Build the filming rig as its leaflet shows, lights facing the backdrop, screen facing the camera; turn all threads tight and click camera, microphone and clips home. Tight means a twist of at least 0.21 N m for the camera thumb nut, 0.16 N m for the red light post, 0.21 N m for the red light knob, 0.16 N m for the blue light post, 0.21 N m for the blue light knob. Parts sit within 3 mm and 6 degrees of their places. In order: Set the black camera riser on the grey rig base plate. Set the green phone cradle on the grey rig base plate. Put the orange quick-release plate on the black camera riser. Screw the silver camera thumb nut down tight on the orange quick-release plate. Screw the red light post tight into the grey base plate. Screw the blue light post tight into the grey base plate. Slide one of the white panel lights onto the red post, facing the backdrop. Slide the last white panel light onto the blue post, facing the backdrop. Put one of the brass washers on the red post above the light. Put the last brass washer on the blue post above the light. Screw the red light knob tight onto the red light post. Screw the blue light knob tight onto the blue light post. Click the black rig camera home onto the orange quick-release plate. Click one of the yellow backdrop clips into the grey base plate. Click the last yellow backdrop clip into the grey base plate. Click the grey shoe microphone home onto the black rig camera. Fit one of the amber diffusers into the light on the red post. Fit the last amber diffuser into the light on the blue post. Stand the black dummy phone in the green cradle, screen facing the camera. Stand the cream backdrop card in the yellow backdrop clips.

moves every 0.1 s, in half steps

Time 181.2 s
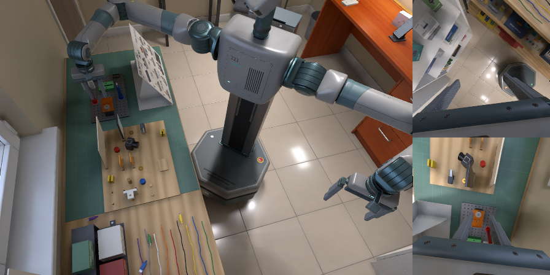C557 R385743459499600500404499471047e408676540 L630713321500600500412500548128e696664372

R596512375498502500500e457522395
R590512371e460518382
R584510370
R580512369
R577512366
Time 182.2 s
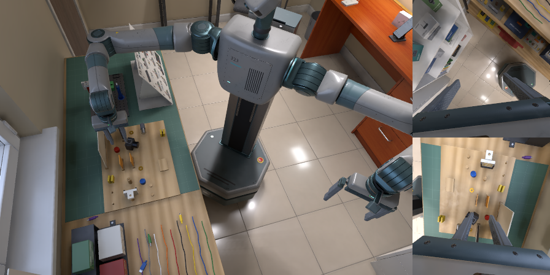C557 R417749400500600501404500473047e399684482 L630713321500600500412500548128e696665372

R553516356e534518348
R549522355e544518350
R544530356e552522358
R541542360e559520366
R536560373e564532379
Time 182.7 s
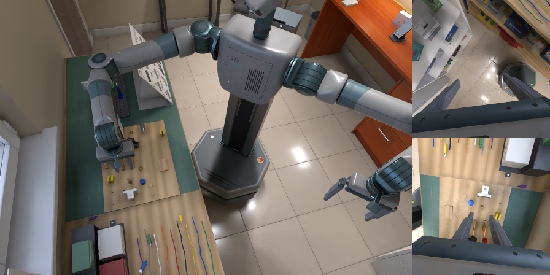C557 R427755368500600501404500473047e407688450 L631713321500600500412500548128e696665372

R530578390e563542398
R521584421e552544426
R509578453
R503556480
R499530496
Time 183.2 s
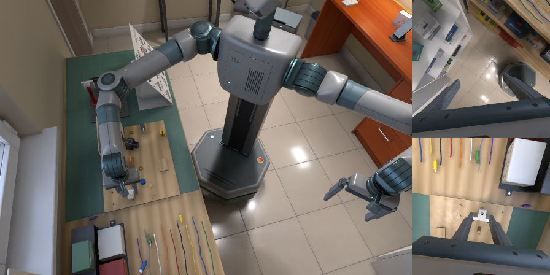C557 R432770352500600501404500473047e417696435 L631713321500600500412500548128e696665372

hold
R497502503498500500500
hold
hold
hold
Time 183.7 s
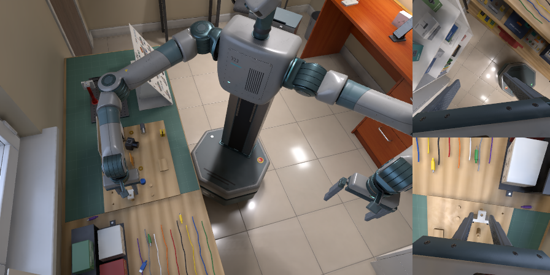C557 R432772351500600500404500473047e417697435 L631713321500600500412500548128e696665372

hold
R497500505
hold
hold
R499498504
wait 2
R500514502
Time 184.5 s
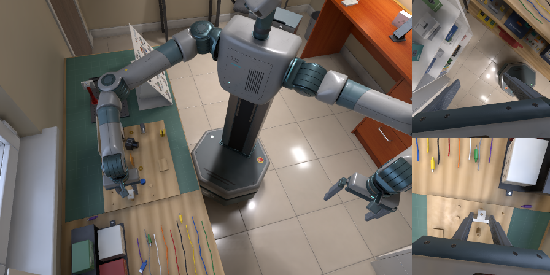C557 R431772352500600500404500473047e417697435 L631713321500600500412500548128e696665372

R498530501
R500544502
R500544500
R500530502
hold
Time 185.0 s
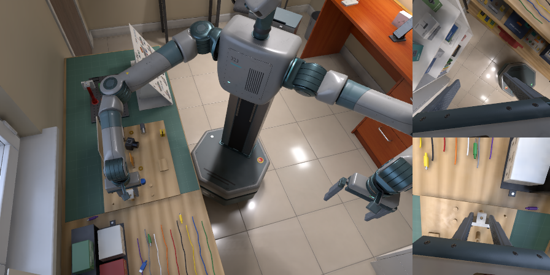C557 R431780352500600501404500473047e418701435 L631713321500600500412500548128e696665372

R500502502
hold
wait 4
R500498500
hold
hold
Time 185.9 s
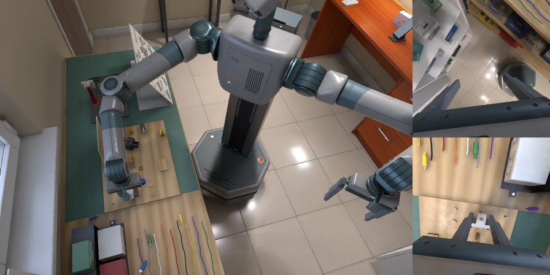C557 R431781351500600500404500473047e419701435 L631713321500600500412500548128e696665372

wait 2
R499498504500500500460
R499498504500500500460
R499498504500500500468
hold
R500488502
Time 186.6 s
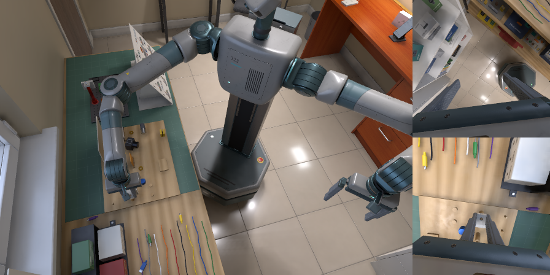C557 R431781351500600500404500473026e418701435 L631713321500600500412500548128e696665372

R500472502
R501450504
R501430506
R499418529
R497416565
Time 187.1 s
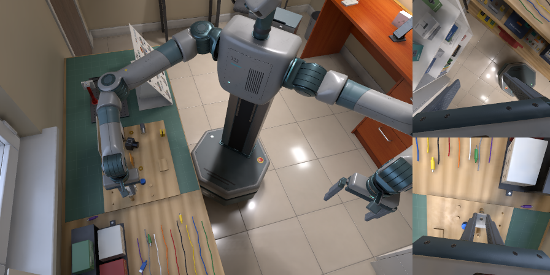C557 R431770352500600500404500473026e416696436 L631713321500600500412500548128e696665372

R496426604
R493442632
R494456647500500498500
R493464652
R491468652
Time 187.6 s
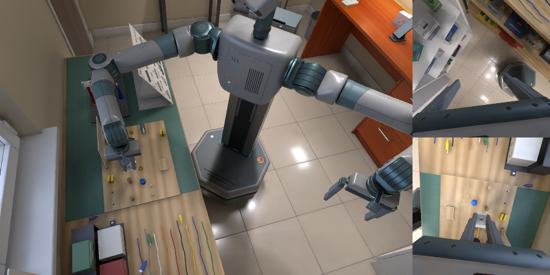C557 R431758378499600499404499473026e404690459 L631713321500600500412500548128e696665372

R489468651
R484468653
R480468654e476470642
R476468653502498499500
R472468652
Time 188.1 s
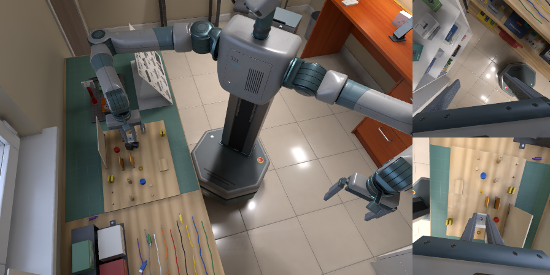C557 R427751410499600499404499473026e398685490 L630713321500600500412500548128e696665372

R469468649
R463468647
R459468647
R453466645
R452466643
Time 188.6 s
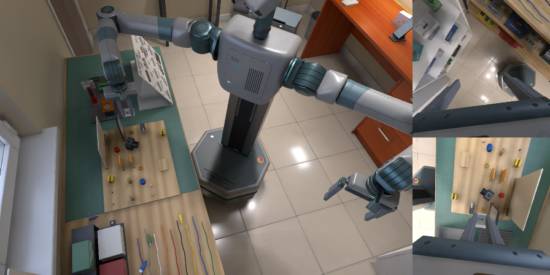C557 R420744441500600499404500472026e402679524 L630713321500600500412500548128e696665372

R446466641
R443470638
R439474638
R437480637e576480621
R433486636
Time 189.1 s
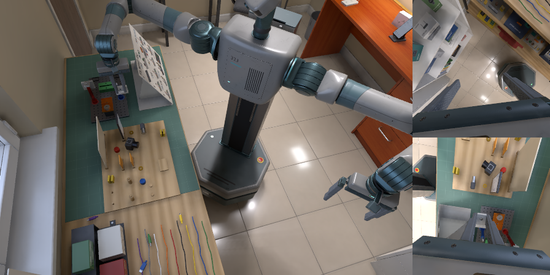C557 R409739468500600500404500472026e417673555 L630713321500600500412500548128e696665372

R431500634500498500500
R430518631
R437542617e561492564
R449568595e543500543
R466580564501500502500
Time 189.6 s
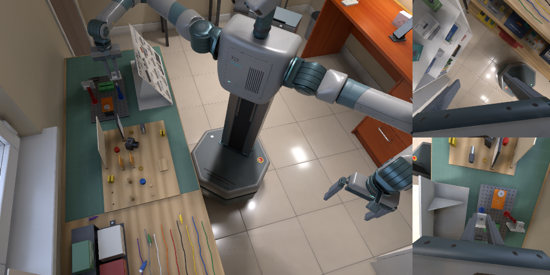C557 R394744497501600499404501471026e432670572 L630713321500600500412500548128e696664372

R481578535
R492556515
R499530504
hold
hold
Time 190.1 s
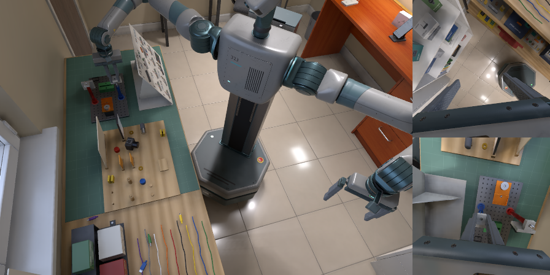C557 R392755501500600500404500471026e433670573 L630713321500600500412500548128e696664372

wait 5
R502498500
hold
hold
R502510500
R503520503
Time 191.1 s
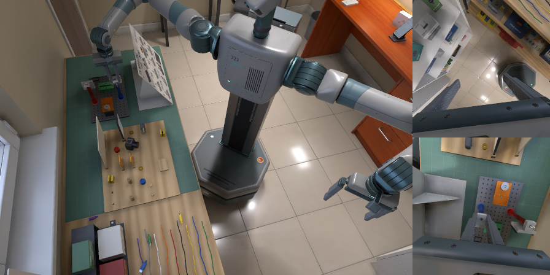C557 R392756501500600500404500471026e433670573 L630713321500600500412500548128e696664372

R503524503
R501522502
R501522502
R501524502
R501522502
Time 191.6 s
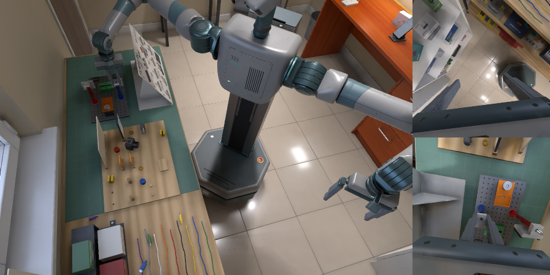C557 R392762501500600500404500471026e432670572 L630713321500600500412500548128e696664372

R502520500
R502512500
hold
hold
hold
R500506502
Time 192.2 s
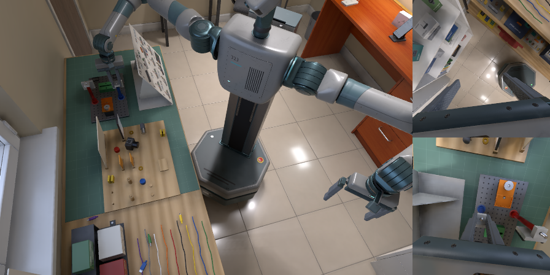C557 R392764501500600500404500471026e431670571 L630713321500600500412500548128e696664372

R500512502
R500516502e497508497
R501514502
hold
R502502500
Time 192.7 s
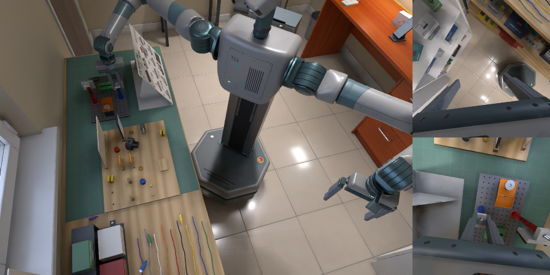C557 R392767501500600500404500471026e431671571 L630713321500600500412500548128e696664372

hold
hold
R502502500500500500517
hold
hold
hold
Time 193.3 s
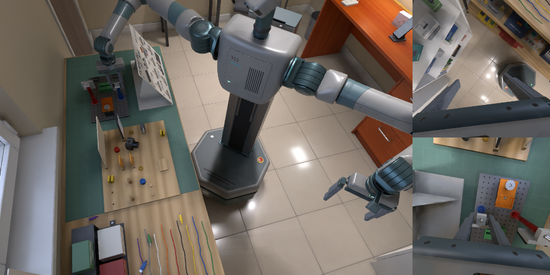C557 R392767501500600500404500472043e431671571 L630713321500600500412500548128e696664372

R501488502
R501472502
R505446495500498500500
R514420485500496500500
R534410463500492500500e497500495
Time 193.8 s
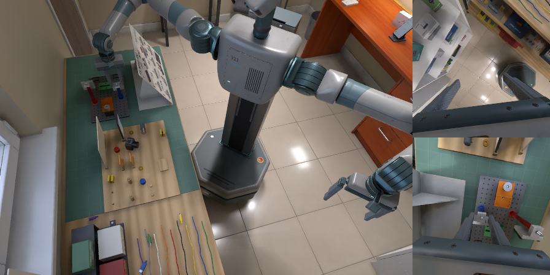C557 R392762500500600500404500471043e432670572 L630713321500600500412500548128e696664372

R559418434500484500500e482504481
R579440408500478500500e460514460
R589464392500474500500
R592484382500474498500
R591500378500472498500
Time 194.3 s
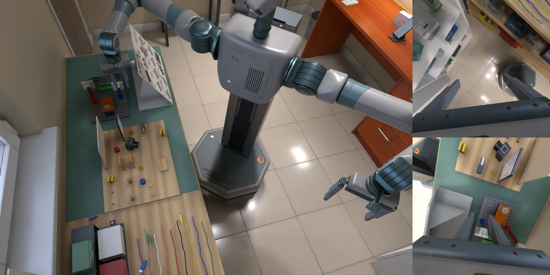C557 R408748481499600500410499457043e424672563 L630713321500600500412500548128e695664372

R587510375500472498500
R582514371498472500500
R575518368498472500500
R567518364498472500500
R560520360499472498500
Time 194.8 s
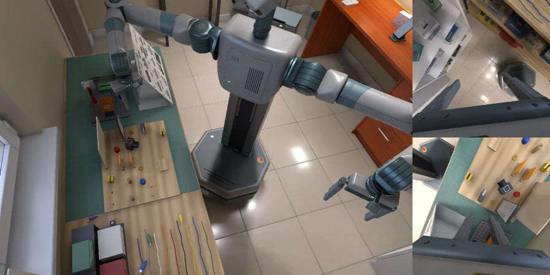C557 R424751452499600501421500439043e406678535 L630713321500600500412500548128e696664372

R550520358499472498500
R542524356500472500500e466532323
R536528356500472500500e479528327
R530534355498472500500e492528336
R524540356498474500500e502526346
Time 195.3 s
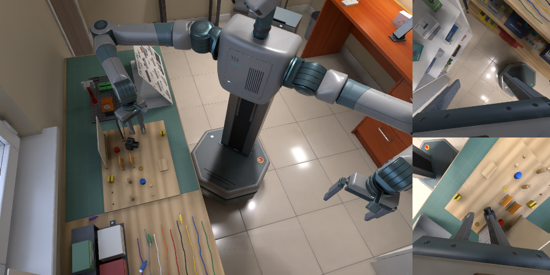C557 R432756424500600501434501425043e398685498 L630713321500600500412500548128e696664372

R519554361498474501500
R515568368498476501500
R511584385498480500500
R507598411498484500500
R503598443498490501500
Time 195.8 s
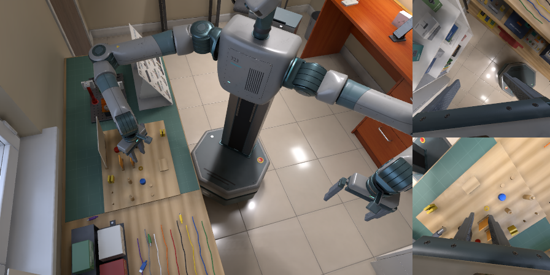C557 R436772394501600501449502414043e402693470 L631713321500600500412500548128e696665372

R500586473498494501500
R498560491
R496532501
R498512501
R500502502498500500500
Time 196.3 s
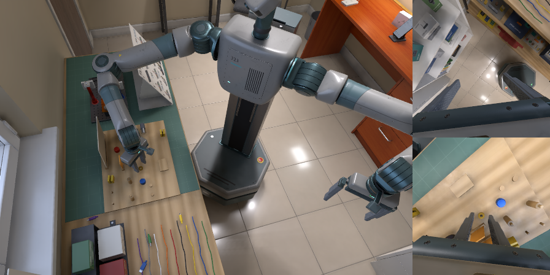C557 R436784390500600501451501413043e404699466 L631713321500600500412500548128e696665372

R500500502
hold
hold
R499500504 L499494504
Re501494496 L500488502e497488497
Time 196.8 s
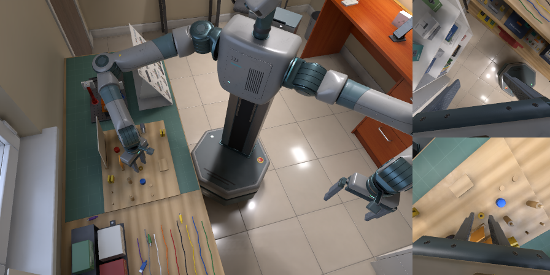C557 R436784390500600500451500413043e404700466 L631713321500600500412500548128e696665372

Re503490495 L500482502e497480497
Re503484495 L500474502e499472498
Re506484493 L499468504e499466498
R500500502e508482494 L499462504e499460498
Re508480494 L499456504e499454498
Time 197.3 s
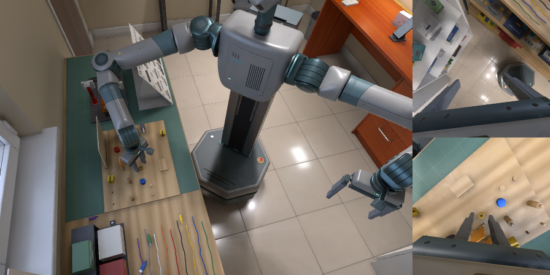C557 R435784390500600500451500413043e404696466 L630707321500600500412500548128e696660372

Re510478492 L500452502e499450498
Re510476492 L501450502e499446498
Re510474492 L500446502e499444498
R500500502e510474492 L499446504e499442498
Re510474492 L499444504e497442497
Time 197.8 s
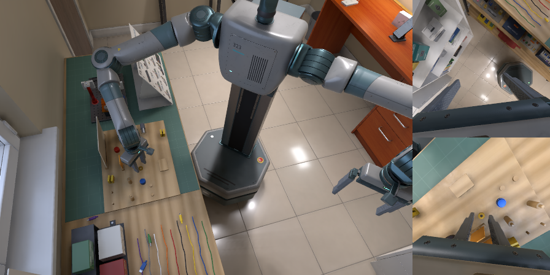C557 R436785390500600501451501413043e406691465 L631696321500600500412500548128e696649372

Re510474492 L499444504e497444497
Re512476493 L500446502e497446497
Re512476493 L500450502e499448498
Re512478493 L500454502e499450498
R500498502e510480492 L501460504e499456498
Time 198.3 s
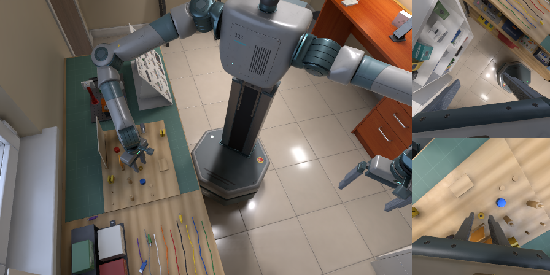C557 R435785390500600500451500413043e408685464 L631685321500600500412500548128e696638372

Re508484494 L501466504e499464498
Re507488496 L499472504e497470497
L499478504e497474497
Le495484495
L499492504
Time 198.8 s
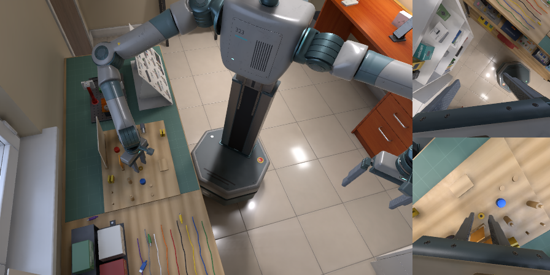C557 R436785390500600500451500413043e410683463 L631681321500600500412500548128e696633372

hold
hold
R499498504
R497506503
R497516505
R497524503
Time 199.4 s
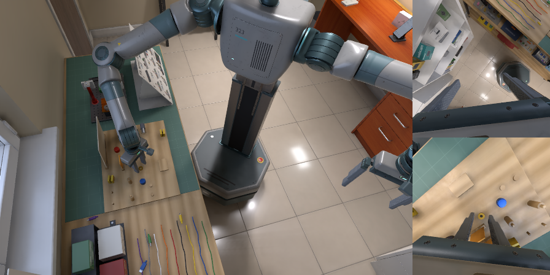C557 R435786390500600500451500413043e410683463 L631681321500600500412500548128e696633372

R497526503
R500518502 L500496502
hold
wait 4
R497498503
hold
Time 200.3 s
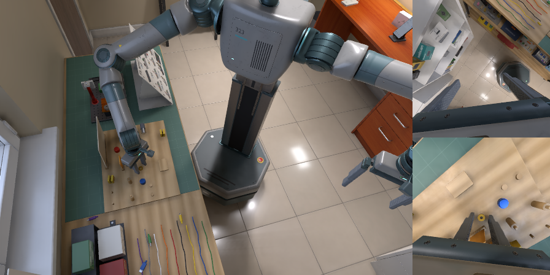C557 R435789390500600500451500413043e411685463 L631681321500600500412500548128e696633372

hold
hold
R500498502500500502460
R500498502500500502460
R501498502500500500460
hold
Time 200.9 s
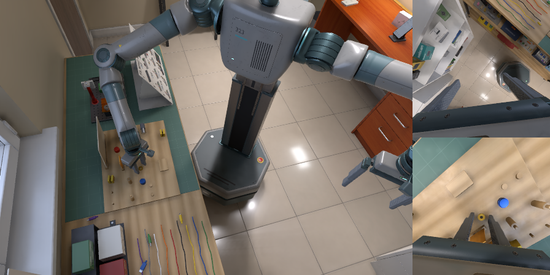C557 R435789390499600500451500413034e411685463 L631681321500600500412500548128e696633372

R500498502498500500466
hold
R500496502
R500482502500500500500
R500462502
